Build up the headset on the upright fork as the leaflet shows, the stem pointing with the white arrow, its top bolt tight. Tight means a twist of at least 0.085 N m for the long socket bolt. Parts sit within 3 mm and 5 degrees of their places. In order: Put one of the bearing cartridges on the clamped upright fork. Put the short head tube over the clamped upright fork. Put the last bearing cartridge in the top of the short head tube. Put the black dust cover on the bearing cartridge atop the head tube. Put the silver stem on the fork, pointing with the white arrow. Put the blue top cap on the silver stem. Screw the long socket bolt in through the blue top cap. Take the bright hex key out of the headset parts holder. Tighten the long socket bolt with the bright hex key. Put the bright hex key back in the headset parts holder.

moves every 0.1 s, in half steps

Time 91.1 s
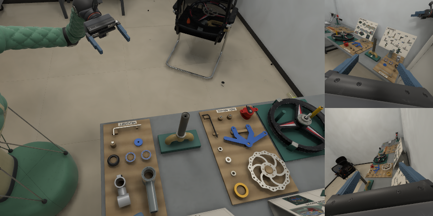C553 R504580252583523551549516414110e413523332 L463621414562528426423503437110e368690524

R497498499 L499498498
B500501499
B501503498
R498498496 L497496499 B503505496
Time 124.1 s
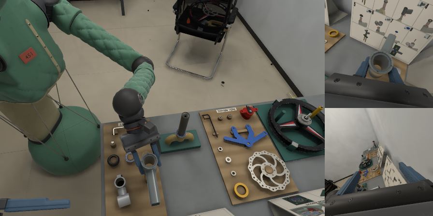C553 R472581254597523510507516401110e426523367 L499654308533566432410500456047e484681454

L526450540
L534444550
L544436563497500499500e519482535
L550436569
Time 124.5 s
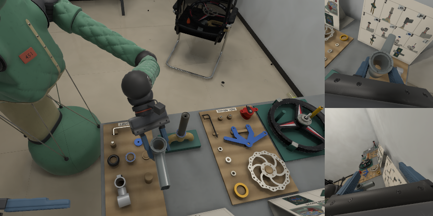C553 R472581254597523510507516401110e426523367 L507644318533565431410500456047e488677460

L555438576
L556436577497498499500
L555440576
L551444573
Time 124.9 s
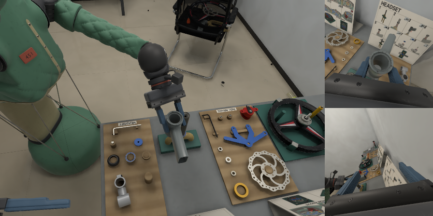C553 R472581254597523510507516401110e426523367 L517633332534564431410500456047e493672472

L545458565497500499500
L541472556e504502536
L530492543
L522502531
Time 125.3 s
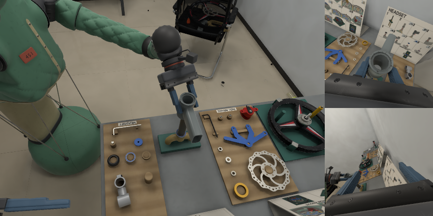C553 R472581254597523510507516401110e426523366 L527626345534563430410499456047e495670480

L511512519
L505516511
L498516505
L497508504
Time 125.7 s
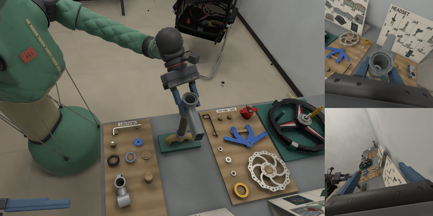C553 R472581254597523510507516401110e426523366 L529629348534563430410500456047e494672483

hold
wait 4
L499496503497500499500
L498498501
L496500502
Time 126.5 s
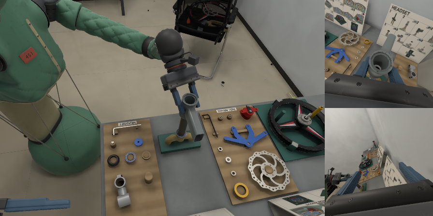C553 R472581254597523510507516401110e426523366 L529631348534563430410499456047e494673483

L496504502499502498500
L499510503
L499518503
L498526501
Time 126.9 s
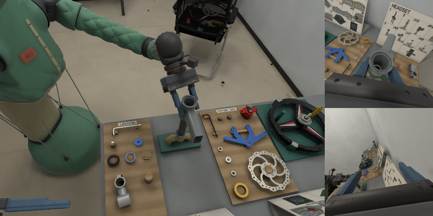C553 R472581254597523510507516401110e426523366 L529634348534562430410500456047e493675484

L498534501
L499542503
L497546504
L497550504
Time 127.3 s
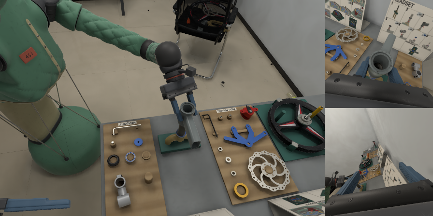C553 R472581254597523510507516401110e426523366 L529643347534562430410500456047e491681487

L499550503e481542507
L499550503
L498550501
L499544503
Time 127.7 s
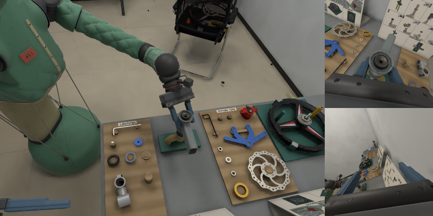C553 R472581254597523510507516401110e426523366 L529653347534562430410500456047e488688489

L499538503
L499528503
L496520502
L496510502
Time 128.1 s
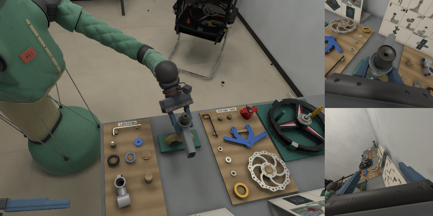C553 R472581254597523510507516401110e426523366 L529662347534562430410500456047e486692491

hold
L501496502
L502496504
L498498505
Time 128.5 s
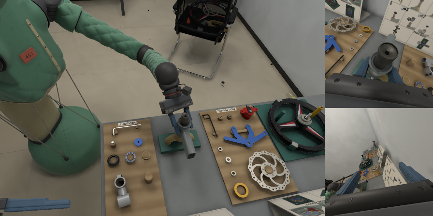C553 R472581254597523510507516401110e426523366 L530663347534563430410500456047e485692491

hold
L495496503
L496496500
L497496499
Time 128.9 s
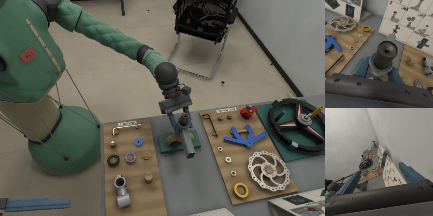C553 R472581254597523510507516401110e426523366 L529663348534563430410500456047e485693491

L502496499
hold
L502496504
L498496505
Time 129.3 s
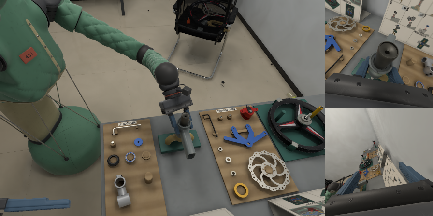C553 R472581254597523510507516401110e426523366 L529663347534563430410500456047e485692491

hold
L496498502
hold
L497496499
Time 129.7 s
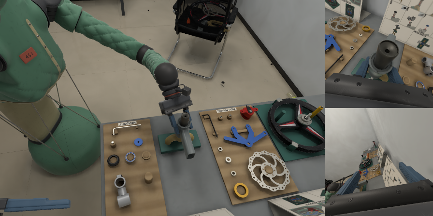C553 R472581254597523510507516401110e426523366 L529664347534563430410500456047e485693491

hold
L499496503
L499498503
L499500503
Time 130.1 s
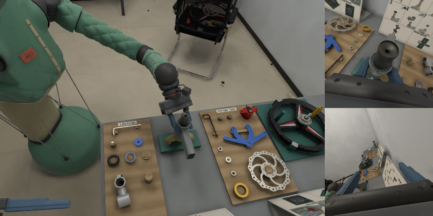C553 R472581254597523510507516401110e426523366 L529664347534563430410500456047e485693491

L499500503
hold
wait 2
L499498503499500498519
hold
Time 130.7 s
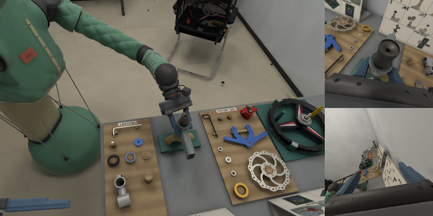C553 R472581254597523510507516401110e426523366 L529664347534562430410500456047e485693491

hold
hold
hold
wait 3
L494496510
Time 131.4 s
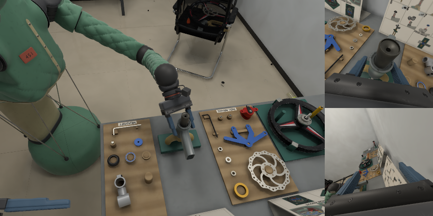C553 R472581254597523510507516401110e426523366 L529664347534562430410500456066e485693491

L491496518
L485496532501500502500
L477498545501498502500
L466500552501498502500
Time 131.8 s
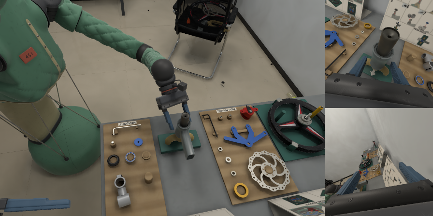C553 R472581254597523510507516401110e426523366 L526665355535563430410500456066e484695497

L458500550503498501500
L447502537503498501500
L437508522504498503500
L431512496504496503500
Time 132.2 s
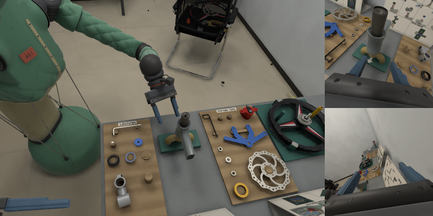C553 R472581254597523510507516401110e426523366 L514666361535564432411500454066e482698503

L428512471503496501495
L423516451503498501500
L420518441504498503500e484524432
L417518436504496503500
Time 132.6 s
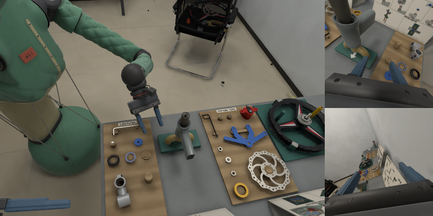C553 R472581254597523510506516401110e426523366 L498670350536566434412500452061e480702493

L417520436504496503495
L424520441
L432522444501498502500
L449524454
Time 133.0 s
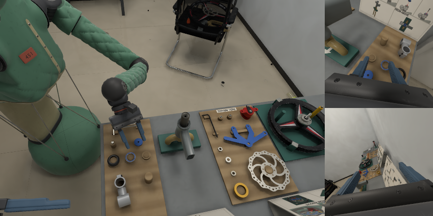C553 R472581254597523510507516401110e426523366 L483675337537568436414499450056e476705478

L459526462
L473524471500498500500
L484520481
L496514491
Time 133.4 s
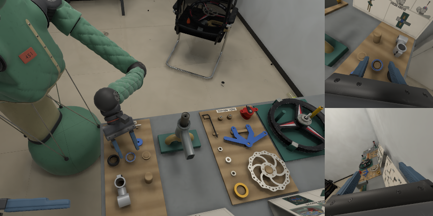C553 R472581254597523510507516401110e426523367 L478681331537568437414500449056e473707473

L499510498
hold
hold
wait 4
L500500500
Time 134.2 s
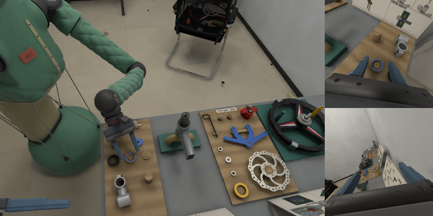C553 R472581254597523510507516401110e426523367 L479682331537568437414499449056e472708473

L500504500
L500510500
L500514500
L501518497502502499500
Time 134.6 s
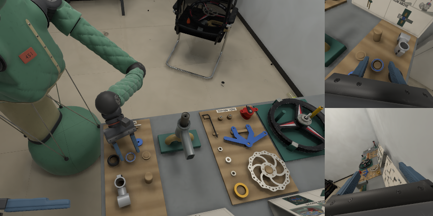C553 R472581254597523510507516401110e426523367 L479685331537568437414499449056e472709473

L501516497
L502510499500500500500
L501506502
L501502502
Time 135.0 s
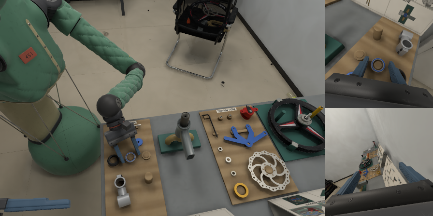C553 R472581254597523510507516401110e426523367 L479688330537569437414500450056e471710474

hold
hold
L498496501500500500460
L498496501500500500460
L498496501500500500460
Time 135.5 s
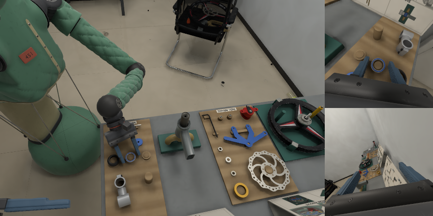C553 R472581254597523510507516401110e426523367 L480688330537569437414500450055e471710474

L499496503500500500460
L499496503500500500490
L499496503499500498490
L498496501499500498490
hold
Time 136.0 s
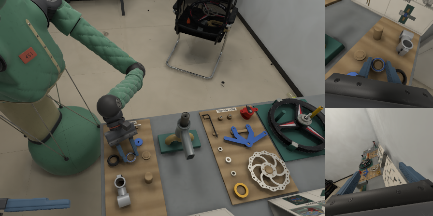C553 R472581254597523510507516401110e426523367 L480688330537568437414500450039e471710474

hold
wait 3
L499490503
L499480503
L497466504
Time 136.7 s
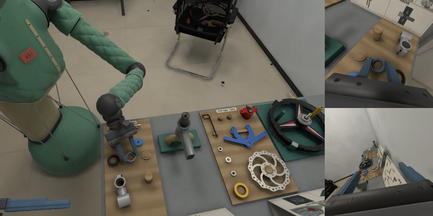C553 R472581254597523510507516401110e426523367 L480686330537568437414500450039e472709473

L499452503
L499446503
L498448501
L498460501
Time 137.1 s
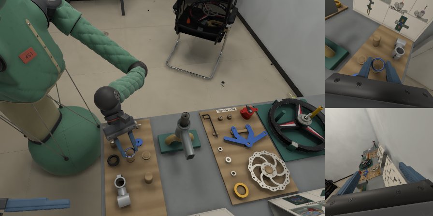C553 R472581254597523510507516401110e426523367 L480677330537568437414500450039e475704470

L498474501
L496486502
L499492503
L499496503
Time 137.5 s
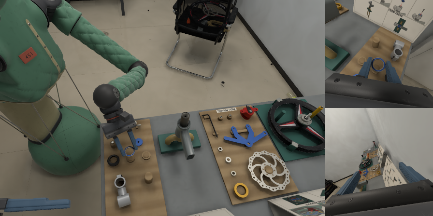C553 R472581254597523510507516401110e426523367 L480674330537568437414500450039e476703469

hold
L496496502
L498488501
L499480503
L505468506
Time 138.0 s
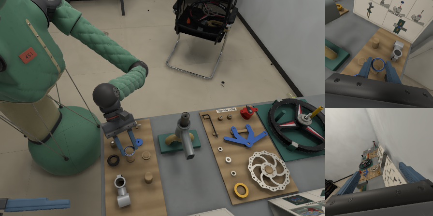C553 R472581254597523510507516401110e426523367 L480672330537568437414500450039e476702468

L513458509500502500500e509484496
L526446512e514476497
L539438516500504500500e521468503
L554434525
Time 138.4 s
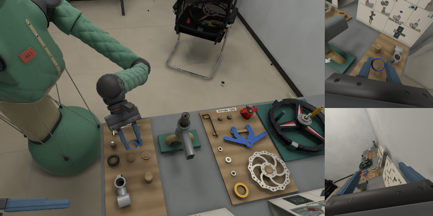C553 R472581254597523510507516401110e426523367 L484663331536568437413500451039e480696468

L566432530500502500500
L576430532498504501500
L578436533
L581438534500502500500
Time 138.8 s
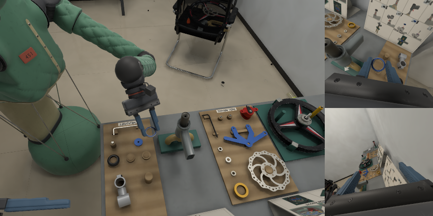C553 R472581254597523510507516401110e426523367 L501648338534569435412500453039e486687472

L578438533500504500500
L577438534e520464517
L577444534499502498500e516468514
L565460528499502498500
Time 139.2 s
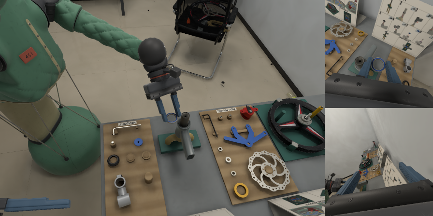C553 R472581254597523510507516401110e426523366 L516638344532569435411499455039e491678476

L557474526499504498500
L541492520
L533502517
L516512510500500500500
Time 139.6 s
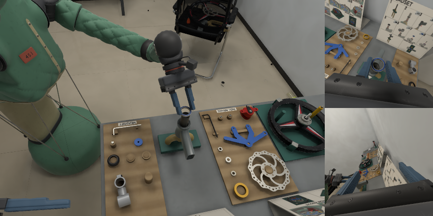C553 R472581254597523510507516401110e426523366 L528634349531568434410500457039e492676480

L506518504
L501514502
L499506503
L497500504
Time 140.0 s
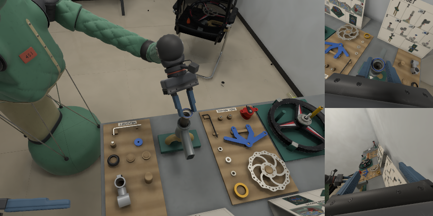C553 R472581254597523510507516401110e426523366 L529638349531569434410500457039e492678481

hold
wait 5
L497498504
L497502504500502500500
L497504504
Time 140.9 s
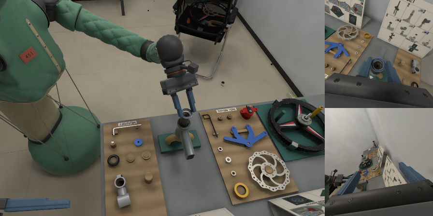C553 R472581254597523510507516401110e426523366 L529638349531569434409500457039e492678482

L497510504
L497516504
L497524504
L498528501
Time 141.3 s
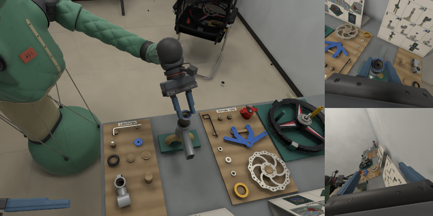C553 R472580254597523510507516402110e426523366 L528641349531568433409500458039e491680483

L498544501e486532503
L498542501
L499526503
L499516503
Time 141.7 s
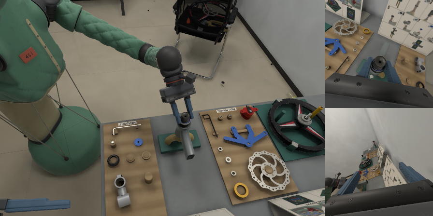C553 R472581254597523510507516401110e426523366 L528649349531569434409500458039e489685484

L498508501
L498502501
hold
L499498503
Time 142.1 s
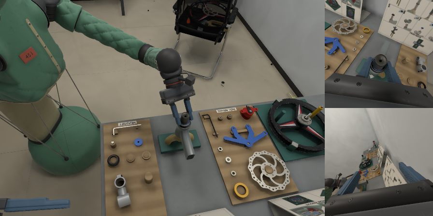C553 R472581254597523510507516402110e426523366 L528651349531569434409500458039e488686485

hold
hold
L499496503500500500520
hold
hold
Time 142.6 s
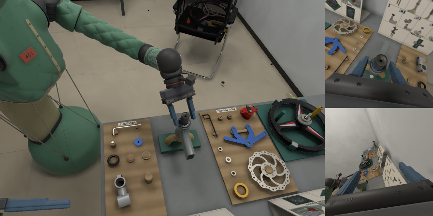C553 R472581254597523510507516401110e426523366 L529651349531569434409500458059e488686485

hold
L496498502
L498504501
L499510498
L499512498
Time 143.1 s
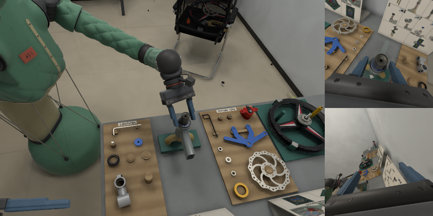C553 R472581254597523510507516401110e426523366 L529653349531569434409500458059e488687485

L497512499
L498508501
hold
L499496503
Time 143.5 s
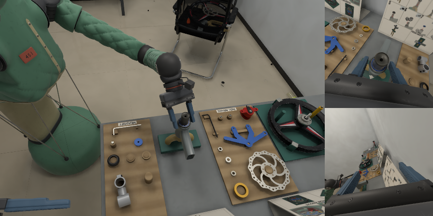C553 R472581254597523510507516401110e426523366 L528655349531569434409500458059e487688485

L499496503500500500487
hold
hold
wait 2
L497496504
